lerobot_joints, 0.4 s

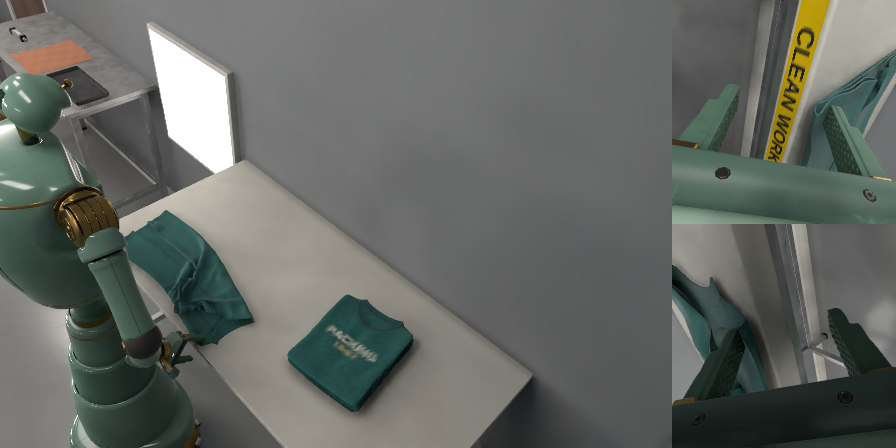R joints -6 40 -78 77 -52 -63 59, 189 -275 -16, 77 0 -64, -64 -2 -77, 73. L joints -14 39 -64 77 -61 -54 56, 191 286 -16, 77 0 -64, 64 -1 77, 74. Torso joints 539. Base. Camera -231 -1263 1496, 53 50 -68, 72 -69 5
{"right_j1.pos": -5.8, "right_j2.pos": 40.1, "right_j3.pos": -78.2, "right_j4.pos": 77.4, "right_j5.pos": -51.5, "right_j6.pos": -63.1, "right_j7.pos": 59.1, "right_grip.pos": 67, "left_j1.pos": -13.8, "left_j2.pos": 39.3, "left_j3.pos": -64.2, "left_j4.pos": 77.3, "left_j5.pos": -61.5, "left_j6.pos": -54.2, "left_j7.pos": 55.5, "left_grip.pos": 67, "t1.pos": 538.9, "forward.pos": 0.0, "left.pos": 0.0, "turn_left.pos": 0.0}

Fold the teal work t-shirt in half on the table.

{"right_j1.pos": -7.5, "right_j2.pos": 40.9, "right_j3.pos": -78.0, "right_j4.pos": 78.9, "right_j5.pos": -52.0, "right_j6.pos": -64.4, "right_j7.pos": 59.6, "right_grip.pos": 54, "left_j1.pos": -15.9, "left_j2.pos": 39.9, "left_j3.pos": -64.0, "left_j4.pos": 78.7, "left_j5.pos": -62.2, "left_j6.pos": -56.0, "left_j7.pos": 56.4, "left_grip.pos": 54, "t1.pos": 538.6, "forward.pos": -0.2, "left.pos": 0.0, "turn_left.pos": 0.0}
